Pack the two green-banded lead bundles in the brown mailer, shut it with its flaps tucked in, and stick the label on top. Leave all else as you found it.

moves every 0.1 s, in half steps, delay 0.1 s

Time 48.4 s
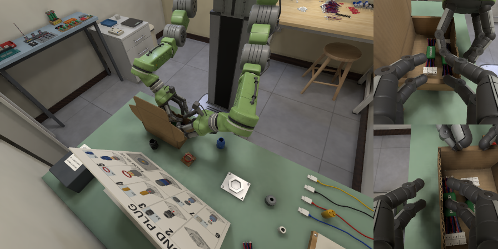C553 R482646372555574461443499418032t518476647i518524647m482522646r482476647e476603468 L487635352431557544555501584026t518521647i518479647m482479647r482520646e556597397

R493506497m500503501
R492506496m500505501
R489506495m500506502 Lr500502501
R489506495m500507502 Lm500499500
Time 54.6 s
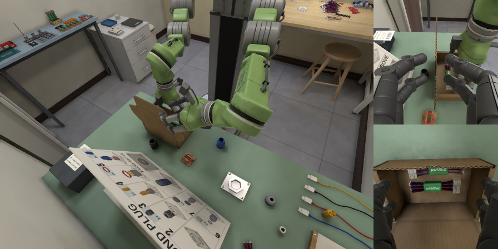C553 R472639365497600494583500444126t518426647i518574646m482574646r482426646e484592444 L479600336428550548556501583026t518521647i518479647m482479646r482521647e549569379

R501546504
R501544504
R499536503
R499526503
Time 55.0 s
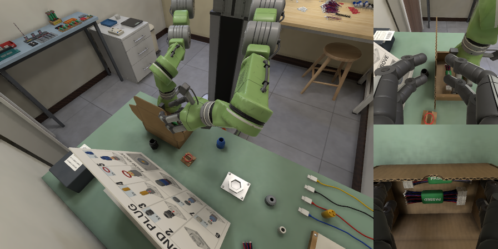C553 R472649365497600495583500445126t518426647i518574646m482574646r482426646e484595445 L479600336428550548556501583026t518521647i518479647m482479646r482521647e549569379

R499520503
R501518504
R499508503
hold
